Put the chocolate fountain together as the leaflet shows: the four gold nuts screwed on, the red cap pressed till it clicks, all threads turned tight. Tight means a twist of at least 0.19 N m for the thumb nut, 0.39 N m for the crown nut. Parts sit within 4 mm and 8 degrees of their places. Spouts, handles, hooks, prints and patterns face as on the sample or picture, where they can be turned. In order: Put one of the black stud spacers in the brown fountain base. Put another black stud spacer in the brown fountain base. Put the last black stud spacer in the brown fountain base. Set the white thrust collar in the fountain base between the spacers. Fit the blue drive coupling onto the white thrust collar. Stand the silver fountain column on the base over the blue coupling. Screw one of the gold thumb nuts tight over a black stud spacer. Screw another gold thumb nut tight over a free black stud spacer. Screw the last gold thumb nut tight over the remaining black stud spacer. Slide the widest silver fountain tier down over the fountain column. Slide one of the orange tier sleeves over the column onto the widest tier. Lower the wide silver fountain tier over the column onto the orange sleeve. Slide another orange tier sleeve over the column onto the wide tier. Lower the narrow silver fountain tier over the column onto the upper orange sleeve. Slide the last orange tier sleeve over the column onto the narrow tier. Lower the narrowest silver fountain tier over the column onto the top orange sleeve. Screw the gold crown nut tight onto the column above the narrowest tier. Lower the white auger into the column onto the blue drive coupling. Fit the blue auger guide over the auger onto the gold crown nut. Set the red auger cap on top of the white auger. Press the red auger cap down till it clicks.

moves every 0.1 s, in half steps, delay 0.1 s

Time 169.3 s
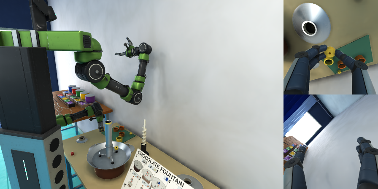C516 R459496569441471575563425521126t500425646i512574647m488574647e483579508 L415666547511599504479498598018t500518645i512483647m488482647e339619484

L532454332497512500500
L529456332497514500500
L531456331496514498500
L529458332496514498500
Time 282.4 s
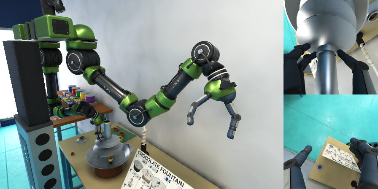C516 R550554351469585458407481531097t500442646i512556647m488556647e498566405 L442638479546587481549493587057t500524647i512441647m488459648e336609517

Lt500503500i500497500m500498500
L497498501t500504500i500495500m500497500
L497494501t500511499i500492500m500492499
L496484501t500525498i500488500m500485499
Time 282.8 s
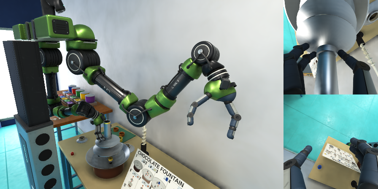C516 R550554351469585458407481531097t500442646i512556647m488556647e498566405 L442638478546587481549493587062t500527647i512439647m488457648e336609517

L496474499t500529498i500490500m500483499
L496466499m500490499
L498464499t500511499i500498500m500498499
L497474501m500503499
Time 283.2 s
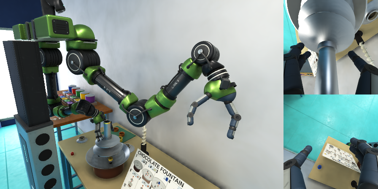C516 R550554351469585458407481531097t500442646i512556647m488556647e498566405 L442635478546587481549493587103t500554646i512427646m488441647e336609517

Li500503500m500503500
Li500505500
L496496499i500506500
Li500506500
